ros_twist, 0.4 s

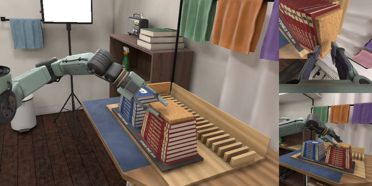R 731 -125 192, 70 -44 -57, 63 0 78, 33. Base. Camera 339 -748 526, 42 83 -36, 90 -43 5

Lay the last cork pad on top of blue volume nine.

twist: {linear: {x: 0.000, y: 0.053, z: 0.048}, angular: {x: -0.13, y: 0.11, z: 0.21}}
gripper: {position: 0.033}
cmd_vel: {linear: {x: 0.000, y: 0.000}, angular: {z: 0.000}}
